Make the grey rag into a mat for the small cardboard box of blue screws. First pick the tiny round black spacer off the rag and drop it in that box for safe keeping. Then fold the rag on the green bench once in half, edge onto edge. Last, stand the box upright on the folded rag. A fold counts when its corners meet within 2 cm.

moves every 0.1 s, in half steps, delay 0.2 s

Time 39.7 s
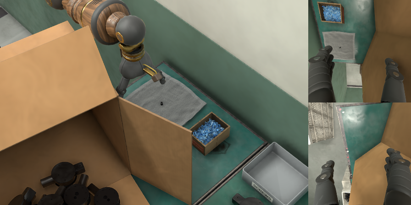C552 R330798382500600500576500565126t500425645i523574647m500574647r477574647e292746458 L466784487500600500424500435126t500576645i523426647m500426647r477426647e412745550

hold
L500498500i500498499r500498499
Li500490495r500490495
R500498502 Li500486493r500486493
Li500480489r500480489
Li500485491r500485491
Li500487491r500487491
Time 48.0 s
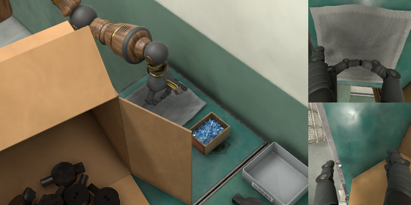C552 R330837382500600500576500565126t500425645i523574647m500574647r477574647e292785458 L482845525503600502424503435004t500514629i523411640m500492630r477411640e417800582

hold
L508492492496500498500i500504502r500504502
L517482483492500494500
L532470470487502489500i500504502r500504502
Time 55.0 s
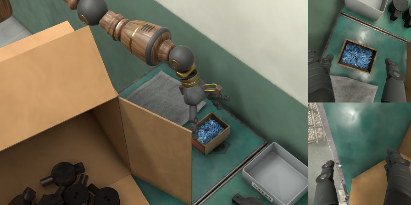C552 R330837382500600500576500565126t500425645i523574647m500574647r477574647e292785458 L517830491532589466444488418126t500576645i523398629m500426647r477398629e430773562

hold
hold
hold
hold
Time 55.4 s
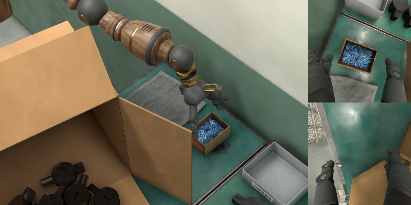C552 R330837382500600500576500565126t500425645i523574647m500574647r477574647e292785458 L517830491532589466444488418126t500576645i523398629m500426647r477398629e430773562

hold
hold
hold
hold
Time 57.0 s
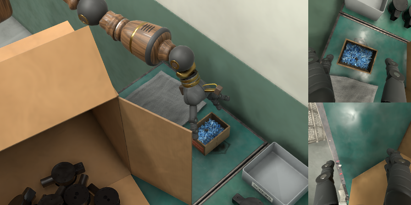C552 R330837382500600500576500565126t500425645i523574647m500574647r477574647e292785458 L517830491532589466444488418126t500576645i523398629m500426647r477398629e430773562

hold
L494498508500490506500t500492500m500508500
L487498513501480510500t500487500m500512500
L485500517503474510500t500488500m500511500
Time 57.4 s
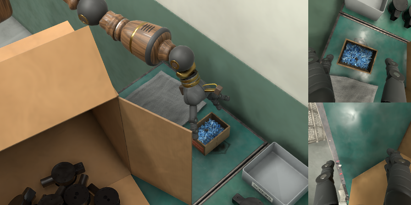C552 R330837382500600500576500565126t500425645i523574647m500574647r477574647e292785458 L517830491532589466445488417126t500576645i523398629m500426647r477398629e430773562

L483500519503472512500t500490500m500511500
L483498519503472512500t500493500m500511500
L485498517505472512500t500493500m500511500
L483500517505472514500t500494500m500511500
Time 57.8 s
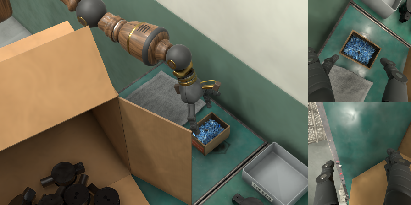C552 R330837382500600500576500565126t500425645i523574647m500574647r477574647e292785458 L514830494530592473461486409106t500563645i523398629m500439647r477398629e429776563

L483500517503472514500t500493500m500511500
L485502517503472512500t500493500m500511500
L485502517503472512500t500492500m500511500
L485502517503472512500t500491500m500512500
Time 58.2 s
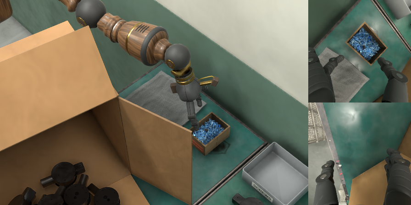C552 R330837382500600500576500565126t500425645i523574647m500574647r477574647e292785458 L510831498525595482483486402085t500556645i523398629m500453647r477398629e429776562

L485504517503472512500t500491500m500512500
L485510519505472514500t500491500m500512500
L483514521505472514500t500491500m500507500
L481516521503472512500t500492499m500506499
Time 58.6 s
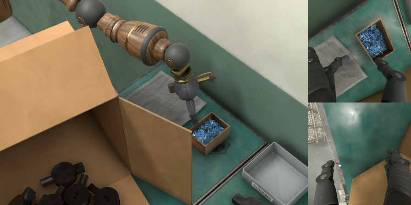C552 R330837382500600500576500565126t500425645i523574647m500574647r477574647e292785458 L507832503518598490509488401060t500546646i523398629m500468647r477398629e429776562

L481522523503472512500t500489499m500504499
L483524523503472512500t500488500m500503500
L483528521503472512500t500488500
L483530519503472514500t500497499m500506499
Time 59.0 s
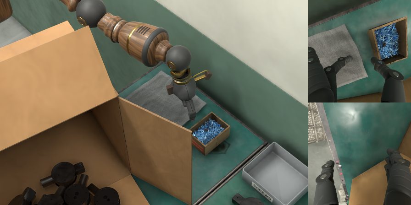C552 R330837382500600500576500565126t500425645i523574647m500574647r477574647e292785458 L502836508510599496532493405043t500536645i523398629m500475646r477398629e429776562

L485530519503474512500t500490497i500502502m500519494r500502502
L491532514504482508500t500498499i500500499m500503499r500500499
L494534508502492504500t500490498i500502501m500510497r500502501
L496528502500498502500t500500501i500498498m500490503r500498498
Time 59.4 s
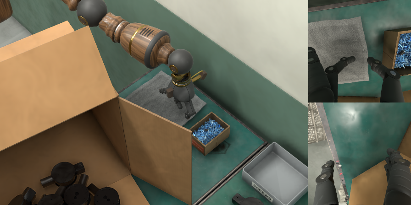C552 R330837382500600500576500565126t500425645i523574647m500574647r477574647e292785458 L499843512501600500550499414023t500527644i523398630m500486644r477398630e430775563

L498526502
L500512500i500496496r500496496
Li500496496m500495501r500496496
Lt500502501m500495501
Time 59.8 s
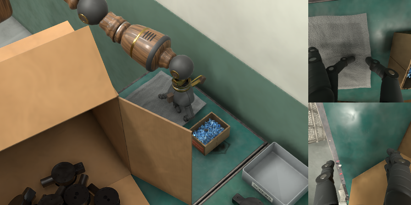C552 R330837382500600500576500565126t500425645i523574647m500574647r477574647e292785458 L498849512500600500552500415025t500524644i523400632m500481646r477400632e431771561

Lm500495501
Lt500502501m500494501
Lt500502502m500494502
hold
Lt500503502m500494502
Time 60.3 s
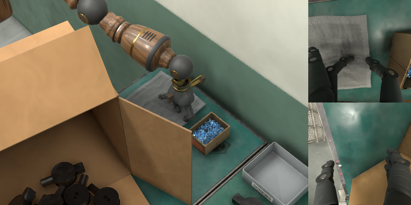C552 R330837382500600500576500565126t500425645i523574647m500574647r477574647e292785458 L498849512500600500552500415027t500524644i523401632m500479646r477401632e431771561

Lt500503501
Lt500504501
hold
hold
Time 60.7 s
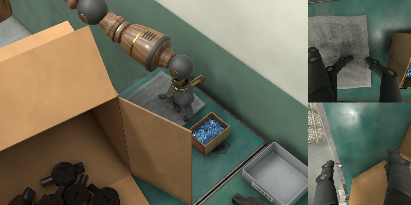C552 R330837382500600500576500565126t500425645i523574647m500574647r477574647e292785458 L498849512500600500552500415029t500524645i523401632m500477647r477401632e431771561

hold
hold
Lt500505500
hold
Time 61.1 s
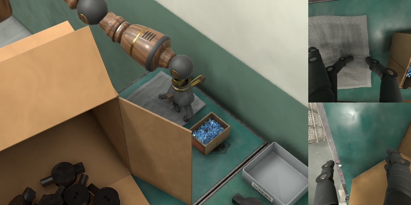C552 R330837382500600500576500565126t500425645i523574647m500574647r477574647e292785458 L498849512500600500552500415029t500524645i523401632m500477647r477401632e431771561

L500506502
Lt500496500i500497497m500504500r500497497
Lm500505500
Lt500495500m500505500
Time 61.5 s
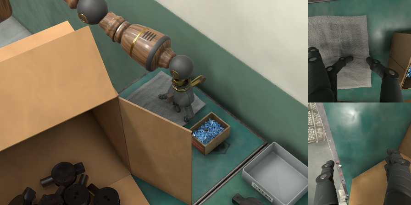C552 R330837382500600500576500565126t500425645i523574647m500574647r477574647e292785458 L498849512500600500552500415032t500526645i523401632m500477647r477401632e431771561

Lt500495500m500505500
Lt500495500m500505500
Lt500495500m500505500
Lt500495500m500505500
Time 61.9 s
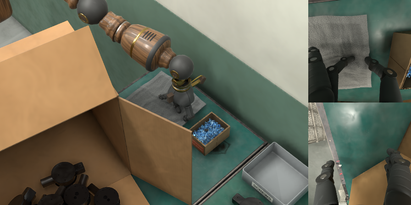C552 R330837382500600500576500565126t500425645i523574647m500574647r477574647e292785458 L498849512500600500552500415022t500521645i523402633m500481647r477402633e431771561

Lt500495500m500505500
Lt500495500m500505500
Lt500495500m500505500
Lt500495500m500505500
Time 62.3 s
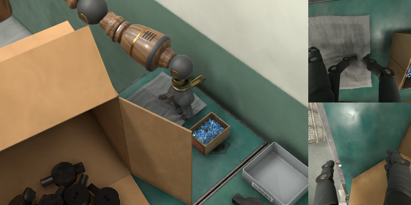C552 R330837382500600500576500565126t500425645i523574647m500574647r477574647e292785458 L498849512500600500552500415012t500516645i523402633m500487646r477402633e431771561

Lt500495500m500505500
Lt500495500m500505500
Lt500495500m500505500
Lt500499500m500501500
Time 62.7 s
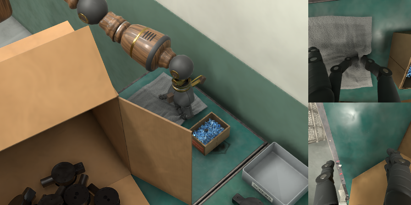C552 R330836382500600500576500565126t500425645i523574647m500574647r477574647e292785458 L498849512500600500552500415004t500512645i523402633m500491647r477402633e431771561

Lt500488495i500497498m500517492r500497498
Lt500478488i500501500m500532481r500501500
Lt500471483i500504503m500541471r500504503
L496500504t500472483i500506505r500506505
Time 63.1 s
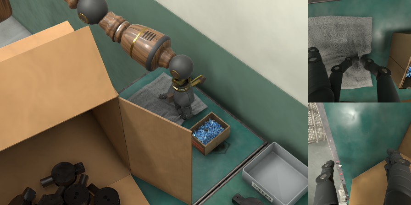C552 R330837382500600500576500565126t500425645i523574647m500574647r477574647e292785458 L498849512500600500552500415001t500511645i523401632m500492647r477401632e431771561

L494488506500502500500i500506505m500540472r500506505
L491476512500506500500i500507505r500507505
L487466517500508500500
L479466523500512500500
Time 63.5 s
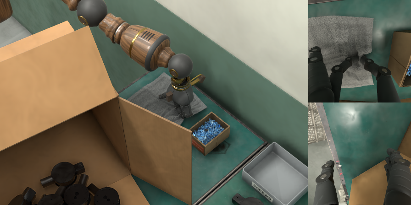C552 R330837382500600500576500565126t500425645i523574647m500574647r477574647e292785458 L498847513500600500551500414000t500510645i523407637m500492647r477407637e430775563

L472472526500516500500i500504503r500504503
L470480530500516500500i500505503r500505503
L470486532500516502500i500504502r500504502
L472490528500516502500i500500499r500500499
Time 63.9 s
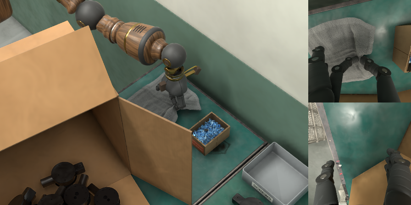C552 R330837382500600500576500565126t500425645i523574647m500574647r477574647e292785458 L493841518501600500542500409000t500510645i523412640m500492647r477412640e426786570

L477492523500514500500i500501500r500501500
L485496515500510500500i500504502r500504502
L496498508i500506503r500506503
L500500502
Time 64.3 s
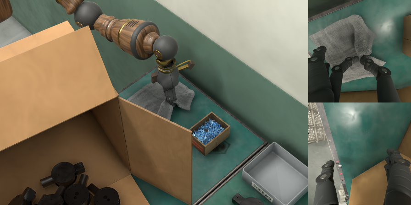C552 R330836382500600500576500565126t500425645i523574647m500574647r477574647e292785458 L487839524500600500532500405000t500510645i523415642m500492647r477415642e423794578

Li500504501r500504501
Li500503501r500503501
hold
hold
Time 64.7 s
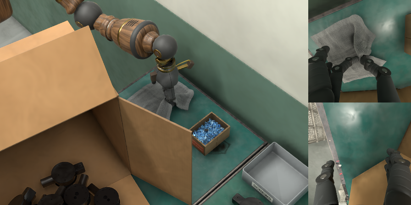C552 R330837382500600500576500565126t500425645i523574647m500574647r477574647e292785458 L487839524500600500531500405000t500510645i523421645m500492647r477421645e422795579

hold
hold
hold
hold
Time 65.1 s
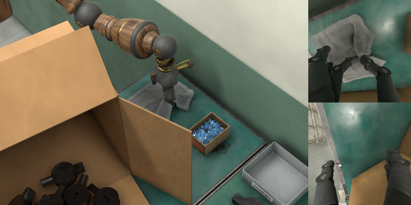C552 R330837382500600500576500565126t500425645i523574647m500574647r477574647e292785458 L487839524500600500531500405000t500510645i523422645m500492647r477422645e422794579

hold
hold
hold
hold
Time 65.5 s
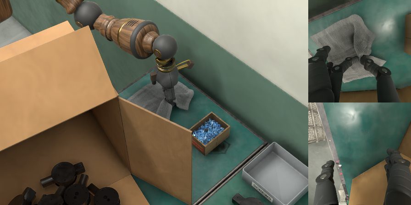C552 R330837382500600500576500565126t500425645i523574647m500574647r477574647e292785458 L487839524500600500531500405000t500510645i523422645m500492647r477422645e422794579

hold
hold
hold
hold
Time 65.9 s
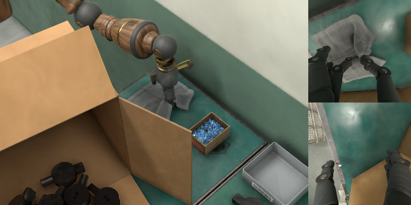C552 R330837382500600500576500565126t500425645i523574647m500574647r477574647e292785458 L487839524500600500531500405000t500510645i523422645m500492647r477422645e422794579

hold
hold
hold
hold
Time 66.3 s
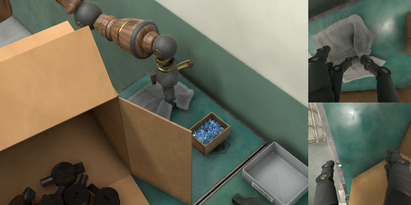C552 R330837382500600500576500565126t500425645i523574647m500574647r477574647e292785458 L487839524500600500531500405000t500510645i523422645m500492647r477422645e422794579

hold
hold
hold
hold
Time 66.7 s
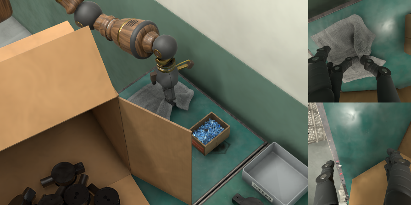C552 R330837382500600500576500565126t500425645i523574647m500574647r477574647e292785458 L487839524500600500531500405000t500510645i523422645m500492647r477422645e422794579

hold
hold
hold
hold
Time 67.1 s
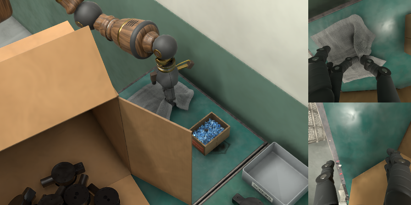C552 R330837382500600500576500565126t500425645i523574647m500574647r477574647e292785458 L487839524500600500531500405000t500510645i523422645m500492647r477422645e422794579

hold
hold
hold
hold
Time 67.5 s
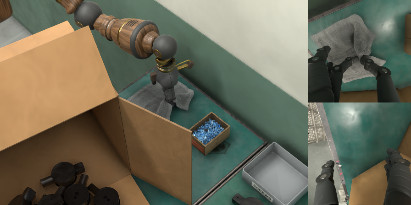C552 R330837382500600500576500565126t500425645i523574647m500574647r477574647e292785458 L487839524500600500531500405000t500510645i523422645m500492647r477422645e422794579

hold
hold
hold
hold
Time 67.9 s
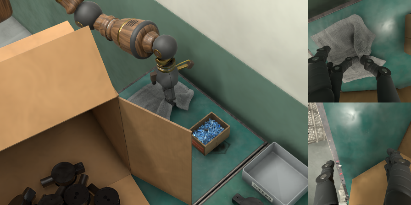C552 R330837382500600500576500565126t500425645i523574647m500574647r477574647e292785458 L487839524500600500531500405000t500510645i523422645m500492647r477422645e422794579

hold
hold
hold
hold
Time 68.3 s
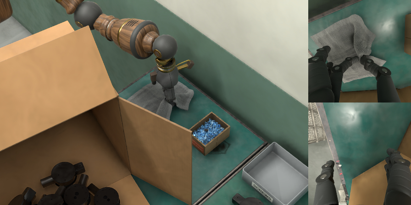C552 R330837382500600500576500565126t500425645i523574647m500574647r477574647e292785458 L487839524500600500531500405000t500510645i523422645m500492647r477422645e422794579

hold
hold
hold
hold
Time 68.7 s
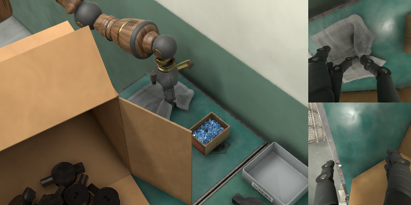C552 R330837382500600500576500565126t500425645i523574647m500574647r477574647e292785458 L487839524500600500531500405000t500510645i523422645m500492647r477422645e422794579

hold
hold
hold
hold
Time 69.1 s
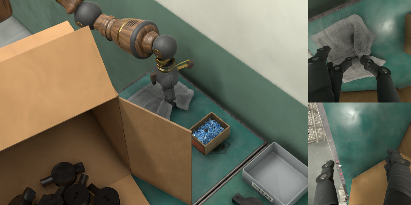C552 R330837382500600500576500565126t500425645i523574647m500574647r477574647e292785458 L487839524500600500531500405000t500510645i523422645m500492647r477422645e422794579

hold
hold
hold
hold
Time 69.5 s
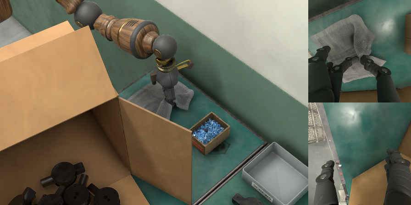C552 R330837382500600500576500565126t500425645i523574647m500574647r477574647e292785458 L487839524500600500531500405000t500510645i523422645m500492647r477422645e422794579

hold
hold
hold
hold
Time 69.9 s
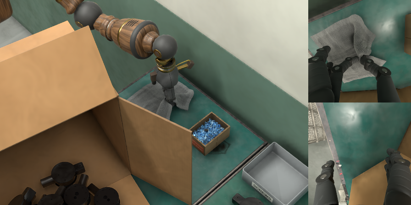C552 R330837382500600500576500565126t500425645i523574647m500574647r477574647e292785458 L487839524500600500531500405000t500510645i523422645m500492647r477422645e422794579

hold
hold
L498500502
L489502511500506500500
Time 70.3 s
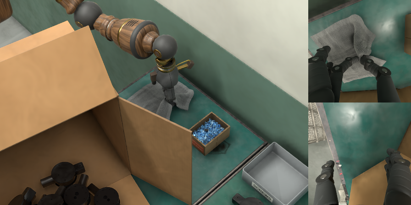C552 R330837382500600500576500565126t500425645i523574647m500574647r477574647e292785458 L487839524500600500531500405000t500510645i523422645m500492647r477422645e422794579

L481506521500512500500
L474508529500514500500
L470512534500516500500
L468516534500516500500
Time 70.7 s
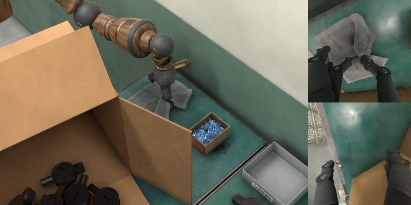C552 R330837382500600500576500565126t500425645i523574647m500574647r477574647e292785458 L485840526500600500527500404000t500510645i523422645m500492647r477422645e421797582

L470518532500514500500
L474516529500510502500
L481514521500508502500
L491508512
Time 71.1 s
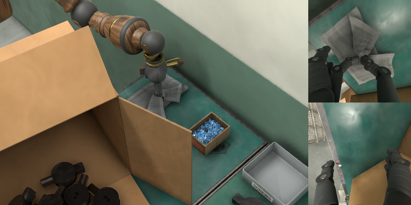C552 R330837382500600500576500565126t500425645i523574647m500574647r477574647e292785458 L477844534500600500515500401000t500510645i523422645m500492647r477422645e417803592

hold
L500498500
hold
hold
